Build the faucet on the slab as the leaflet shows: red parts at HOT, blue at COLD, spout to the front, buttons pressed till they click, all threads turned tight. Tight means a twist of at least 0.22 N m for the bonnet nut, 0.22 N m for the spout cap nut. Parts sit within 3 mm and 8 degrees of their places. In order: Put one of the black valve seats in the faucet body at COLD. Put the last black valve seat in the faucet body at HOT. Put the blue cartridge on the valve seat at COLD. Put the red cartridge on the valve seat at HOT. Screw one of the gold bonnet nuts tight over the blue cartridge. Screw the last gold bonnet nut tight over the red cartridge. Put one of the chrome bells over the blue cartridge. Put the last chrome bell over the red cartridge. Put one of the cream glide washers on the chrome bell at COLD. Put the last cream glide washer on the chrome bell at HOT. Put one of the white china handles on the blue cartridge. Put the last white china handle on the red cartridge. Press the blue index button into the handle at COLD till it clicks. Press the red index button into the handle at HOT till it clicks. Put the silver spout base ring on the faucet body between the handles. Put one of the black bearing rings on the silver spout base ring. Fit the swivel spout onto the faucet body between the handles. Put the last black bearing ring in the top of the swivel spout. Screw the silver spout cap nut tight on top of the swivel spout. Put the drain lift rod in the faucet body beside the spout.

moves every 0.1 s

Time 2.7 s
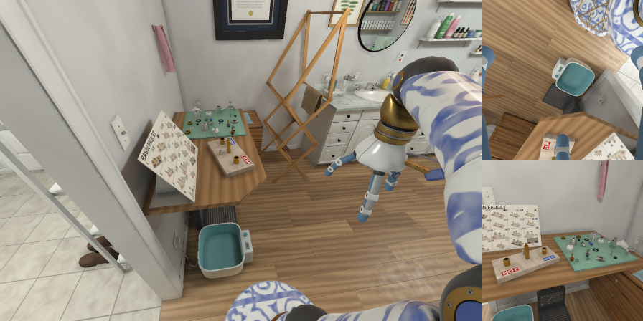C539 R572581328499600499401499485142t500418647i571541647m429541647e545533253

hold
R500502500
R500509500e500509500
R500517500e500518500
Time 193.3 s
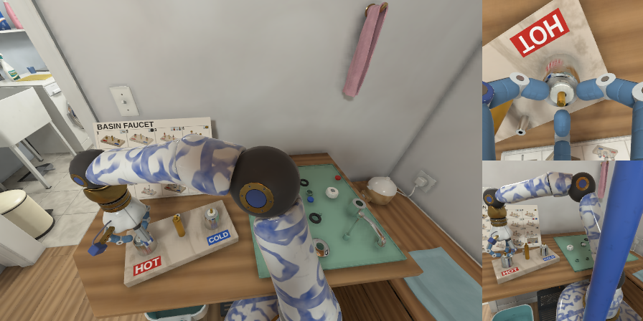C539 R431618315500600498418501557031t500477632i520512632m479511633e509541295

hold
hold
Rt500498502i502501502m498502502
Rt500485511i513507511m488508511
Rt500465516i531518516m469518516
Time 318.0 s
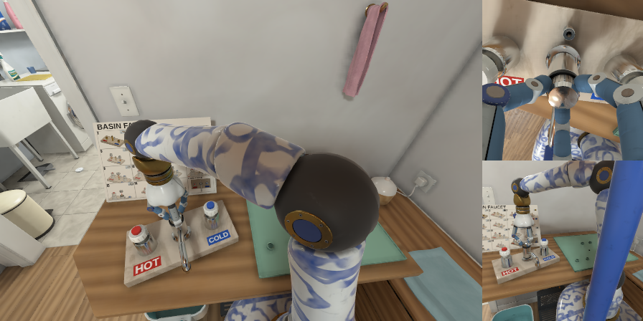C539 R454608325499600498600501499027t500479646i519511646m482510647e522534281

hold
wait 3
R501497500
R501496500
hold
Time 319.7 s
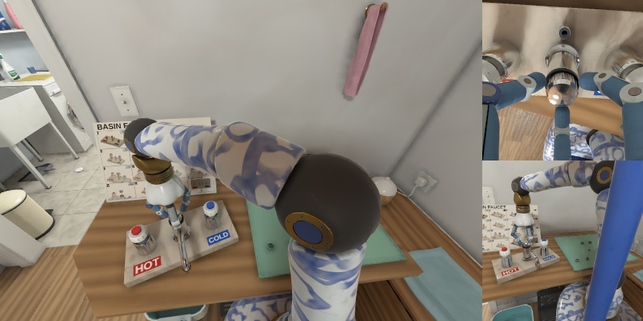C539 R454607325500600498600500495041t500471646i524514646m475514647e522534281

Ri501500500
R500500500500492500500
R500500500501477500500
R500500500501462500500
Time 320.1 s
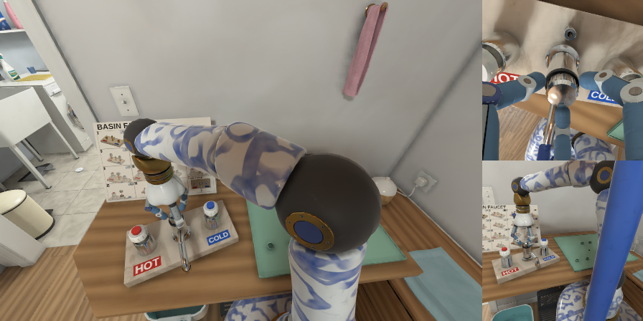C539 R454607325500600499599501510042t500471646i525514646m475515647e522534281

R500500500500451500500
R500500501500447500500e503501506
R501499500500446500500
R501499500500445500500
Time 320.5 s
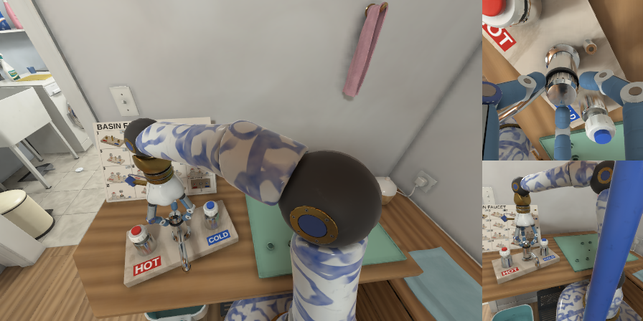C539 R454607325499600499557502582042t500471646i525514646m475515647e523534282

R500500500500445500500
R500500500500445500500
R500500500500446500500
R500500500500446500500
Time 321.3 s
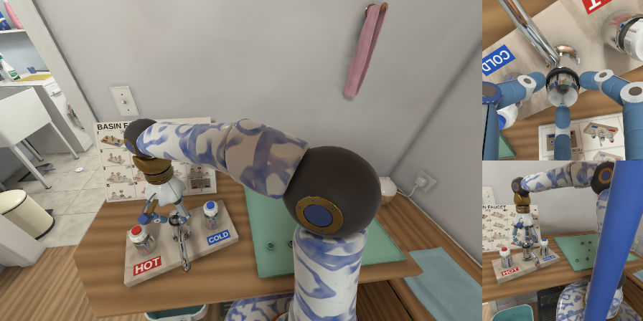C539 R454607325499600499413500550042t500471646i525514646m475515647e525534285

R500500501500446500500
R500500500500445499500
R500500500500445499500
R500500500500446500500
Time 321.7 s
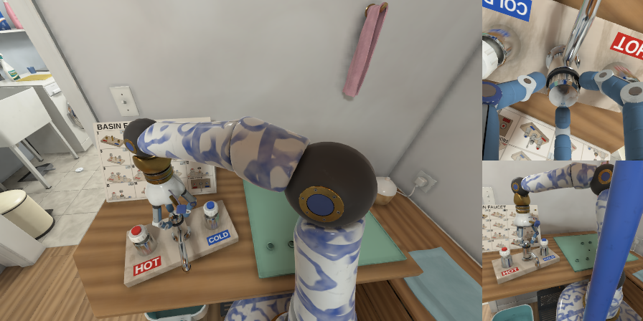C539 R454607325500600498405499470042t500471646i525514646m475515647e526535288

R500500500500446500500
R500500499500445500500
R500500500500445500500e507503512
R500500500500446500500
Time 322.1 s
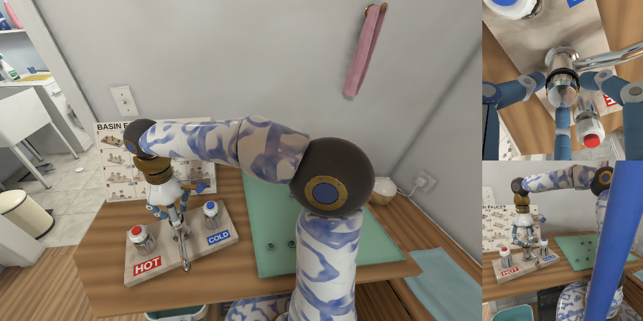C539 R454607325500600498457498410042t500471646i525514646m475515647e528536293

R500500500500446500500
R500500500501445500500e509508519
R500500500500445500500
R500500500500453500500
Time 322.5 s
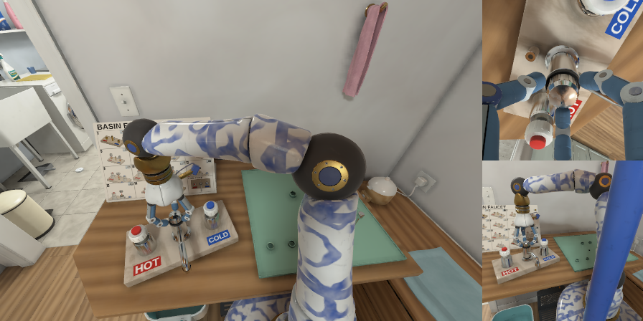C539 R454607325500600498536498407042t500471646i525514646m475515647e531539301

R500500500500467500500
R500500500500482500500t500504500i496498500m504497500
R500500500
R500500499500499500500t500504500m505497500
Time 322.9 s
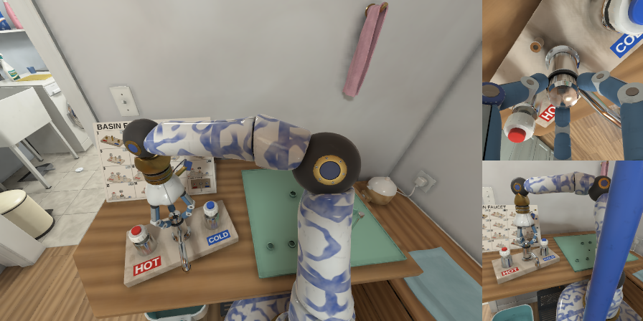C539 R454607325500600499556499417035t500475646i522512646m478512647e533541305

Rt500504500i496498500m505497500
Rt500504500i496498500m505498500
Rt500504500i500501500m505497500
Rt500506498i492496497m509495496
Rt500512494i483491491m517490490
Rt500512494i482490491
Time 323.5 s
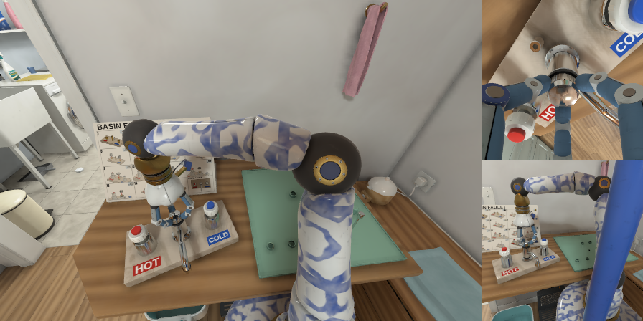C539 R454607325500600499556499417029t500478647i521512647m482511647e533541305

Ri484491492
R500499501500509500500
R500499501500525500500
R501499500500540500500t500512495i483491492m516490491
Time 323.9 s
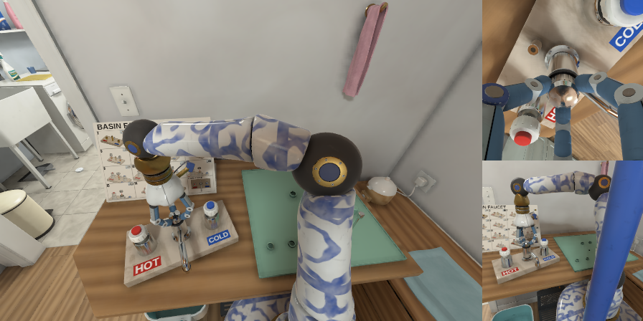C539 R454607325500600499542498409027t500479646i520511646m482511646e532540303

R501499500500551501500t500513494i481489490m518489489
R501499500500556500500t500515493i479488489m521487488
R501498500500558500500t500516492i478488488m522487487
R501498501500558500500
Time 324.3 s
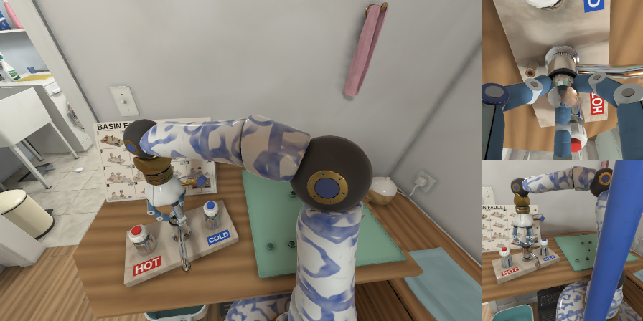C539 R454607325500600498463498407027t500479646i519511646m482510646e529536294

R501498500500557500500
R501498500500558500500
R501498500500558500500
R501498500500558500500
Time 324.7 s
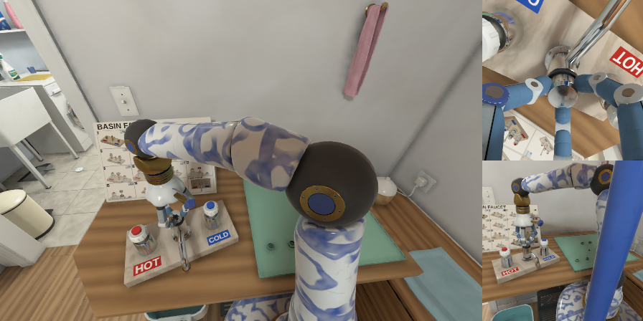C539 R454607325500600498405499468027t500479646i519511646m482511646e526535288

R501498500500558500500
R501498500500557500500
R501498500500558500500
R501498500500558500500
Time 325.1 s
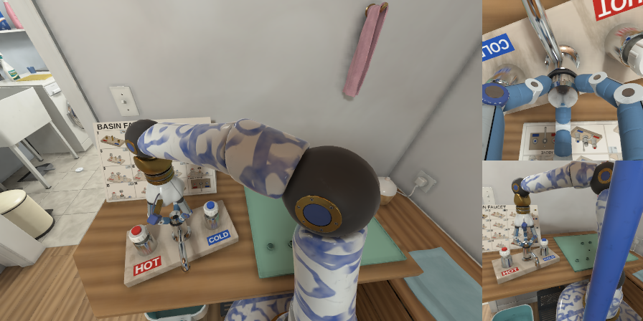C539 R454607325499600498414500551027t500479646i520511646m483511646e524534285

R500498500500558500500
R500498500500557500500
R500498500500557500500
R501498500500558500500
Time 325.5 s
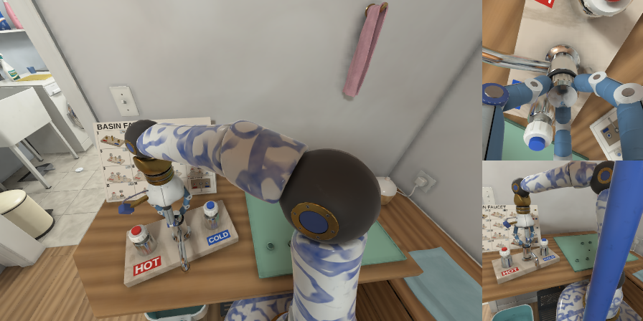C539 R454607325499600499472501596027t500479646i520510646m483511646e523534283

R501498500500558500500
R500497500499558500500m520486487
R500497500499558500500
R500498500500553500500
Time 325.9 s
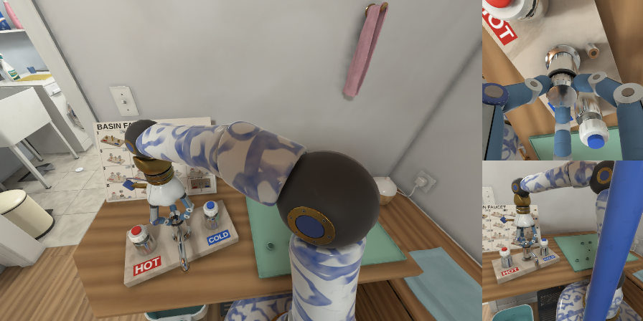C539 R454608325500600498564502577027t500478646i520510646m483510646e522534282

R500497500500542500500
R500497500500532500500t500514493i481492490m517488489
R500497500500524500500t500512495i483493492m515489491
R500497500500516500500t500514494i481492491m517487490
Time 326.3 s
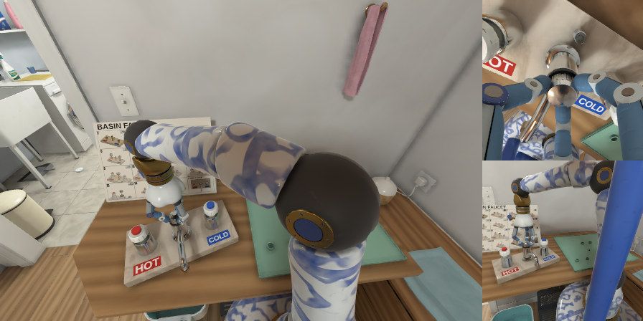C539 R454608325500600499592501539027t500478646i520510646m483511646e522534281

Rt500516493i478491489m518485488
R500497501500502501500t500517492i477491488m519484487
hold
hold
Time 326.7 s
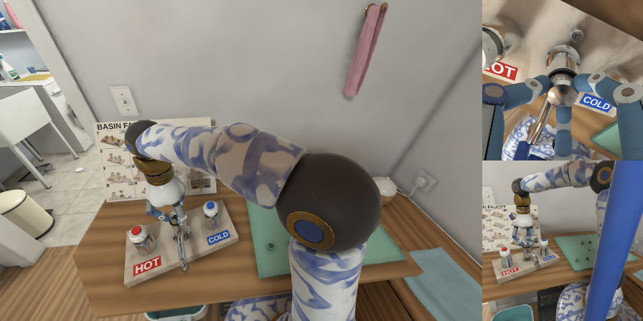C539 R454608325499600499596501529027t500478646i520510646m483511646e522534281

R500497501500503500500t500525486i468486479m528478478
R500497501500506500500t500529482i463483472m532476471
R500497501500507500500t500530482m533475471
R500497500500507500500
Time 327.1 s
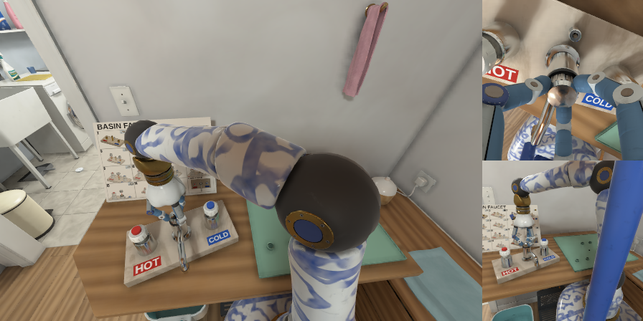C539 R454608325500600499597500524026t500479646i519510645m484511646e522534281

R500497500500507500500
R500497501500507501500
R500497501500507501500
R500497501500507500500
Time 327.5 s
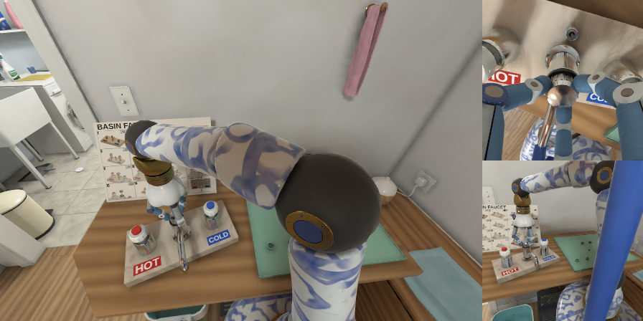C539 R454608325500600499599501513025t500479646i519510645m484511646e522534281

R500497501500508500500m532474471
R500497501500507500500
R500497501500505500500
hold
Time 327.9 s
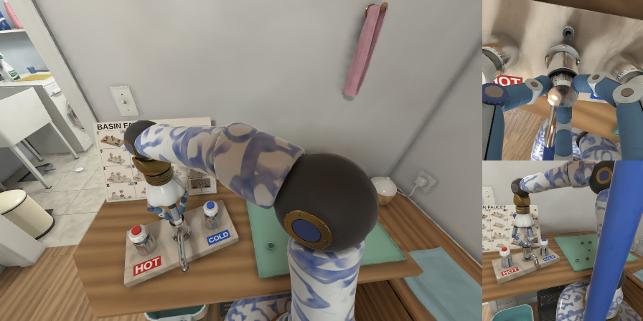C539 R454608325500600498600500505025t500479646i519509645m484511646e522534281

hold
R500497501501503501500m531473470
R500497501501506501500
R500497501500507500500
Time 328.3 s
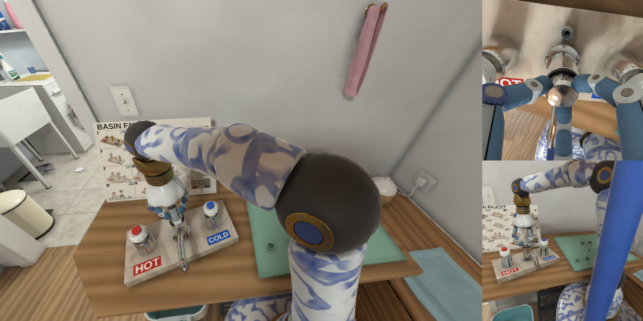C539 R454608325500600499600500500025t500479646i519509645m484511646e522534281

R500497501500507500500
R500497501500507501500
R500497501500507501500i463484473m530472471
R500497501500507500500
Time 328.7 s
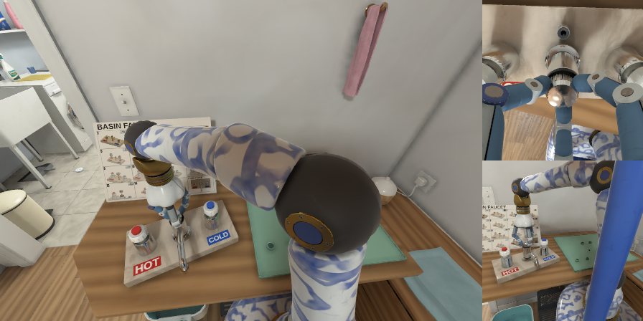C539 R454608325500600499600500491025t500479646i519509645m484511646e522534281

R500497501500507500500
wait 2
Rt501523487i471487481m527478478
Rt500508496i489496495m509491495
Rt500499500i500500501m499500500
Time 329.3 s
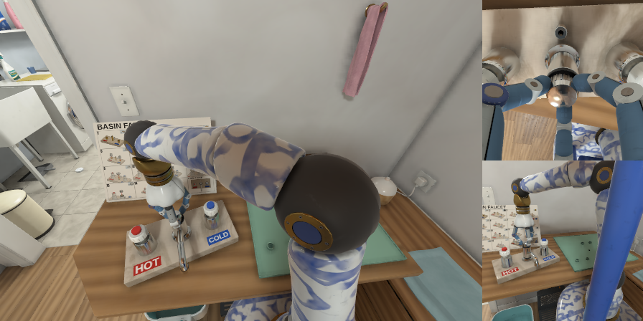C539 R454608325500600499599500486026t500478646i520509646m484512646e522534281

Rt500499500i500501500m499500500
R500497501500501500500t500499500i501501500m499500500
Rt500499499i501501499m499500499
Rt500497499i503502499m498500499
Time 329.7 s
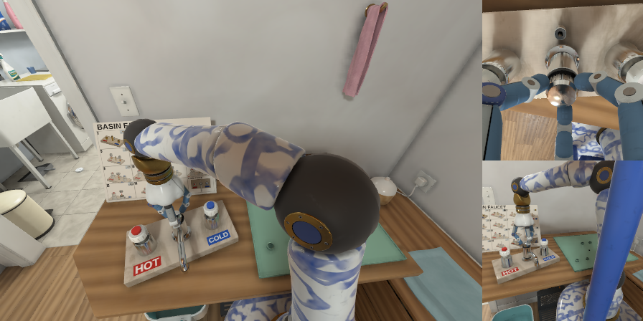C539 R454607325500600499599500484033t500475646i521510646m481514647e522534281

hold
Rt500498500i502501500m499500499
Rt500501500
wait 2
Rt500499501i501501501m497501501
Rt500498501i501502501m497500501
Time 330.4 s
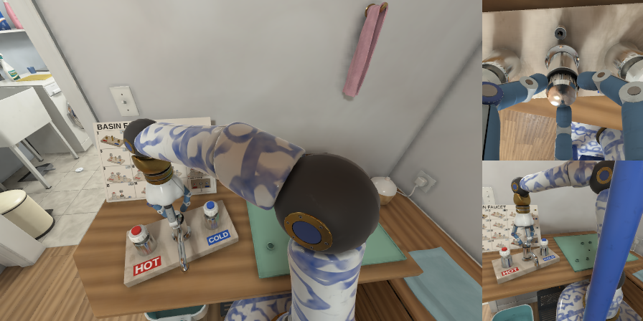C539 R454607325500600499599500484036t500474646i524512646m479514646e522534281

R500502500t500498501m497500501
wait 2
Rt500499500m499500500
hold
R500498500i500501500
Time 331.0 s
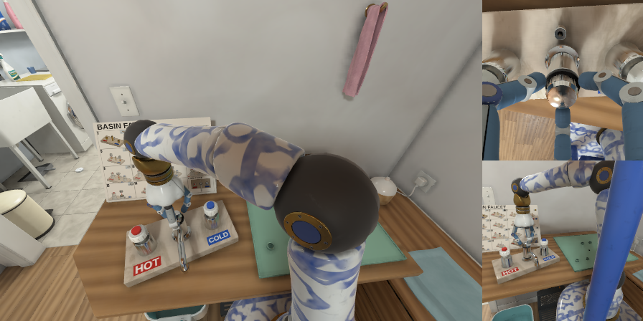C539 R454608325500600499599500484040t500472646i524513646m476514647e521534281

R500490500
R501480500
R506469499
R514461499500499500500t500502500i498499500m502499500
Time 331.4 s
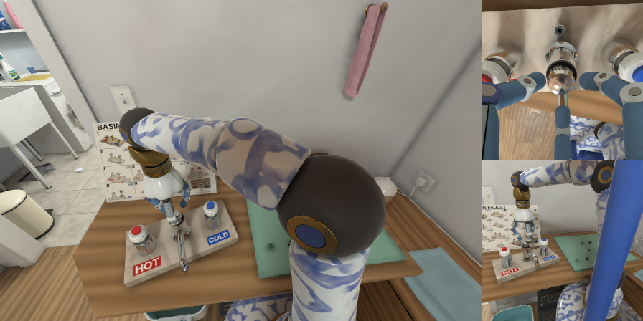C539 R455602325500600499599500485041t500472646i524514646m475514647e522533279

R530462500500498500500t500504500i496497500m504497500
R546470501500497499500t500504500
R556481500500497499500t500504500i496497500m504497500
R561491500500497499500t500503499i496498498m504498498
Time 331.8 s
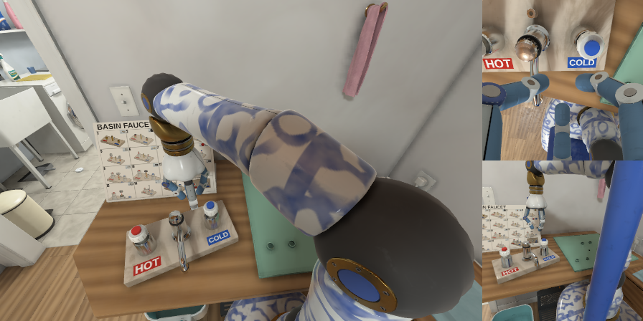C539 R472586326499600500599501489032t500476646i521512646m479511647e529531268

R563498500500497499500t500512495i484491492m516491492
R563502500500496499500t500501500i498499500m502499500e508502465
R562504500500496499500t500508497i490494496m510494496
R563505500500496498500t500495503i507504504m493504504
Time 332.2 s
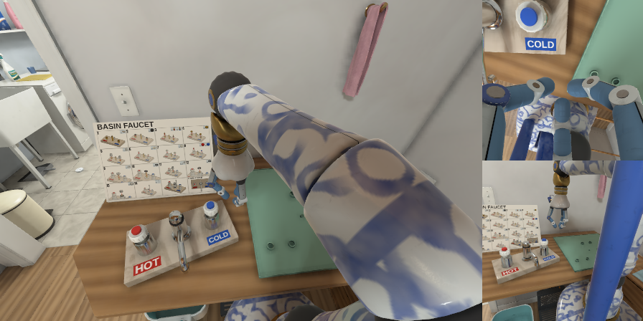C539 R499587326498600500600502494016t500482644i513507644m487507644e534532252

R563505500500496498500t500497502
R562505500500496499500
R562505500500496499500
R563505500500496498500
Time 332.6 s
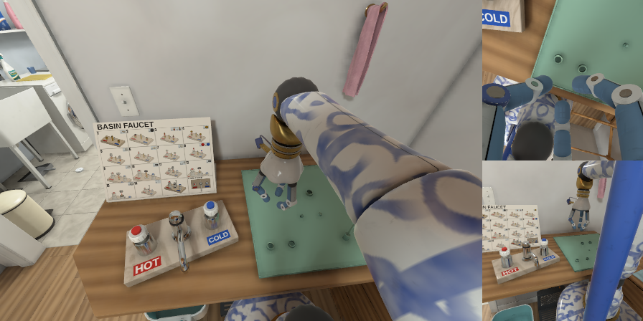C539 R525588327498600501600502500026t500479646i518510646m482510646e536533245

R563505500500496498500
R563505500500497498500
R563505500500497498500
R563505500500497498500
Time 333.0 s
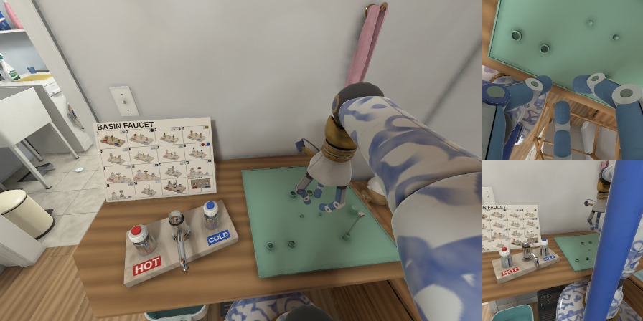C539 R548590327499600501600501505026t500479646i518510646m482510646e536533246

R563507500500497498500
R560508500500497499500
R553508500500497499500
R545509500500498498500
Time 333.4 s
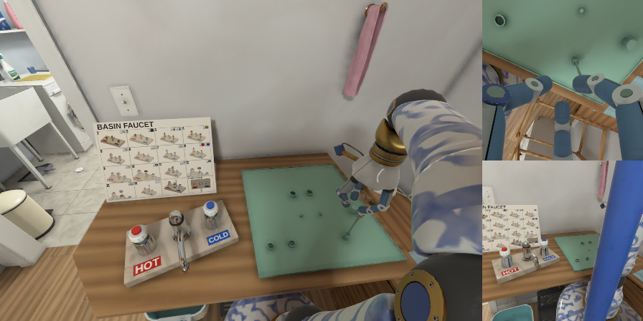C539 R576593328498600502599502510026t500479646i518510646m482510646e538532255

R529511500
R515512500
R505508500
hold
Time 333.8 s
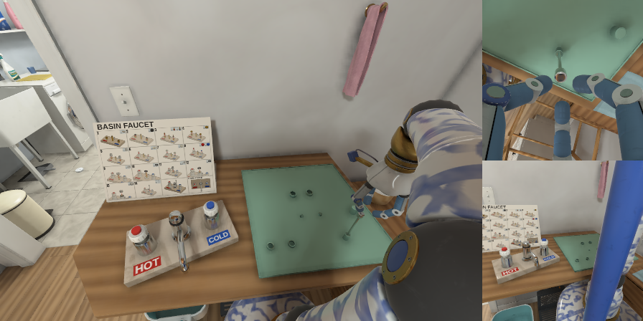C539 R584597328499600502599501511026t500479646i518510646m482510646e539531260

R500500500
hold
R500501500
R499505501498500501500
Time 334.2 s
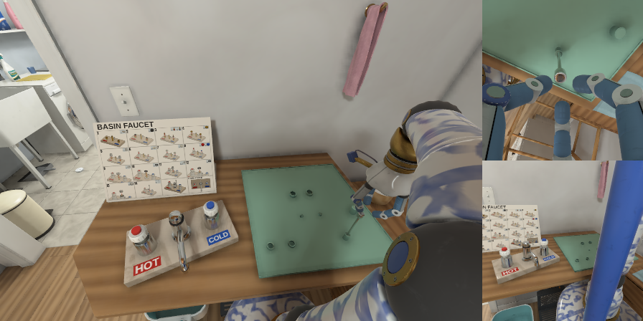C539 R584598328500600501599500511026t500479646i518510646m482510646e539531259

R498510503495500502500
R498514503
R498516502498500501500
R499513500
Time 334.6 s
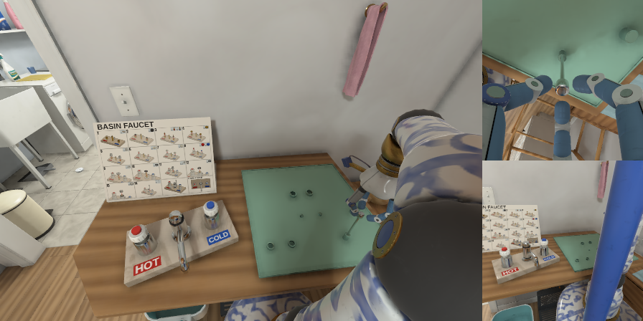C539 R584603329498600497599503510026t500479646i518510646m482510646e539531264

R500509500
R500505499
hold
hold
Rt500503500i498499500m502499500
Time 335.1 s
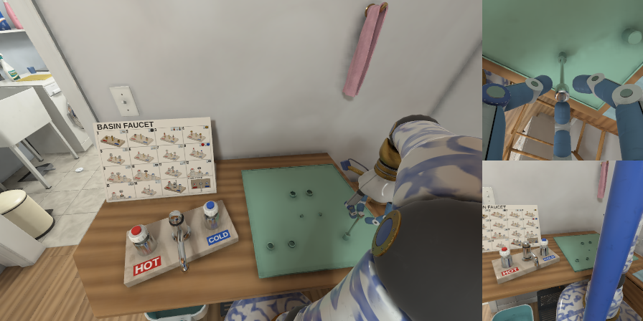C539 R584606328498600496599503510026t500479646i518510646m482510646e539531264

Rt500505500i496498500m504498500
Rm504498500
Rt500505500i496498500m504498500
Rt500505500i496498500m504498500
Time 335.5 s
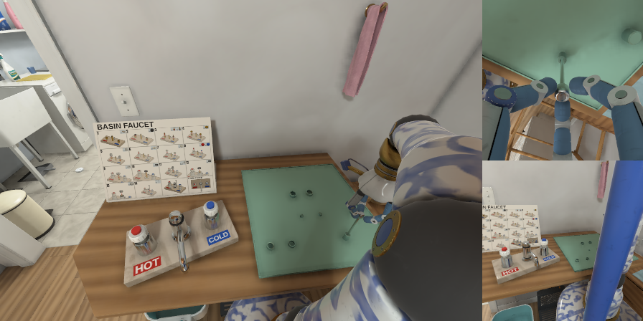C539 R584606328498600497599503510017t500484646i514508646m485508647e539531264

Rt500505500i496498500m504498500
Rt500505500i496498500m505497500
Rt500502499i498499499m503498499
Rt500504497i494496496m507496496
Rt500508495i490494493m511493493
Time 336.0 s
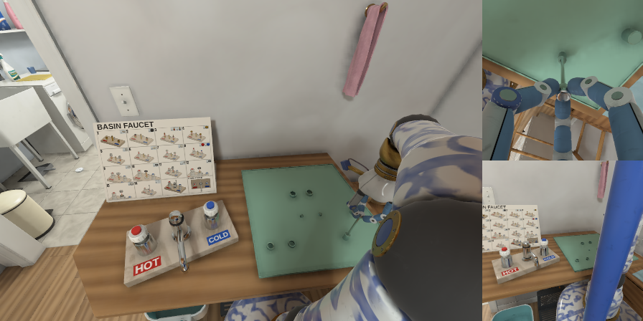C539 R584606328498600496599503510012t500487647i512507647m488507647e539531264

Ri489494494m511493493
hold
hold
R500492500
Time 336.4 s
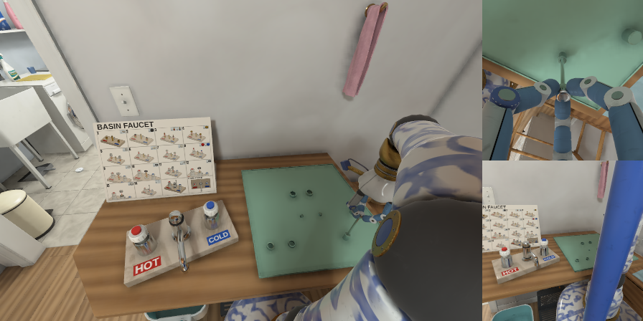C539 R583605328498600496599503510011t500488646i512507646m488507646e539531264

R500484500
R499479500
R496477501
R483479502500499500500
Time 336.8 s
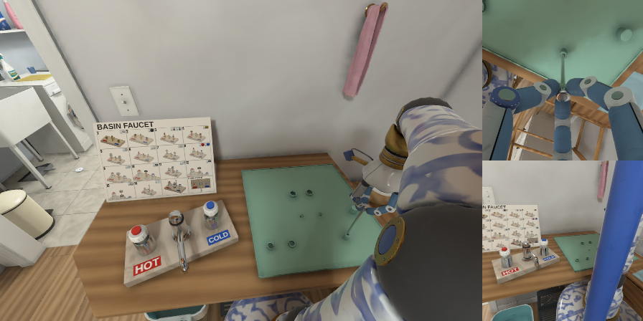C539 R582596329498600497599503511011t500488646i512506646m488507646e539531263

R468481503500498500500
R454482504500497501500
R446483505500497501500
R442484505500497501500
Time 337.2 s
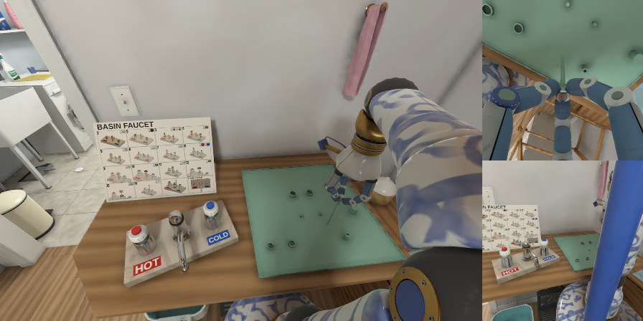C539 R565590330498600497599502515011t500488646i512506646m488507646e537532255

R440485505500496501500
R440486505500496501500
R441487506501496501500
R440486506501496501500
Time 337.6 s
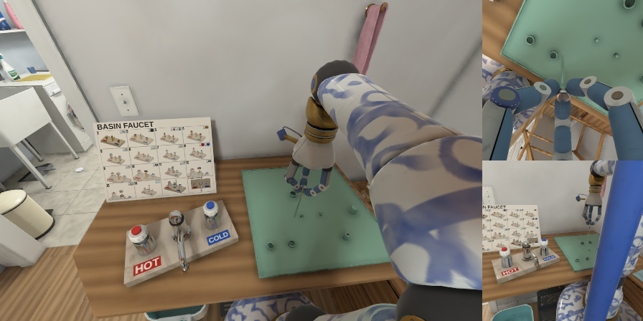C539 R536583332499600498598501521011t500488646i512506646m488507646e537532252

R440486505500495501500
R441487505500495501500
R441487505500496502500
R439486505501495502500
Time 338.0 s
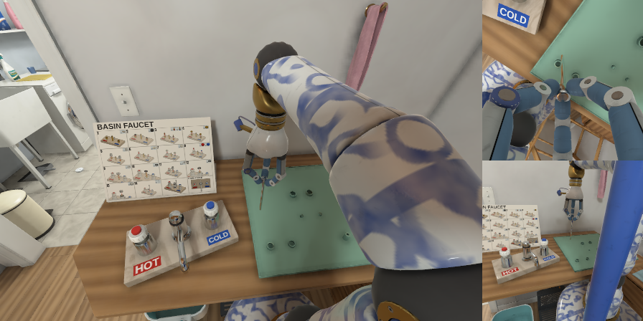C539 R511577333499600498596502528011t500488646i512506646m488507646e535531257

R439487506501495501500
R440487506500495501500
R440487506500496502500
R441488505500496502500
